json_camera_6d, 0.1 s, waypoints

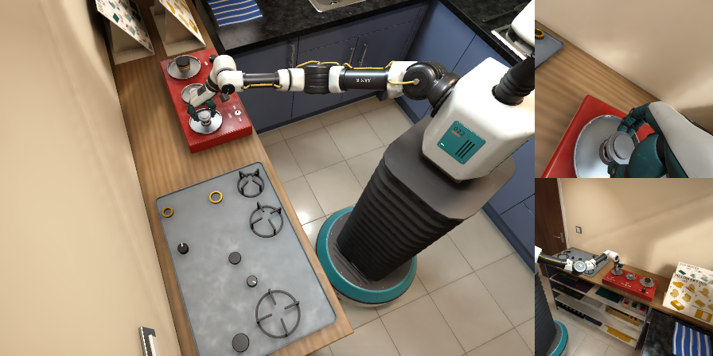R -241 -238 1228, 0 49 87, -98 18 -10, 41, tips 15 18 124, 24 74 125, 6 74 125, -10 43 56, -22 42 51. Base. Camera 1975, 0 -49 -87
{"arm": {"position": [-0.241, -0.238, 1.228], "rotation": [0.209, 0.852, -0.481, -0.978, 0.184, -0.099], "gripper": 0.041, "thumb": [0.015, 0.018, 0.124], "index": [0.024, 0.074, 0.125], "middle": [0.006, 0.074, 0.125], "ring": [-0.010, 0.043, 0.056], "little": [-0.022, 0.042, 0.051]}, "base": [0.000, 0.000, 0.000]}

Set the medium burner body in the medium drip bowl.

{"arm": {"position": [-0.240, -0.235, 1.233], "rotation": [0.209, 0.852, -0.479, -0.978, 0.184, -0.099], "gripper": 0.027, "thumb": [0.016, 0.036, 0.120], "index": [0.023, 0.065, 0.123], "middle": [0.006, 0.065, 0.122], "ring": [-0.010, 0.043, 0.056], "little": [-0.022, 0.042, 0.051]}, "base": [0.000, 0.000, 0.000]}
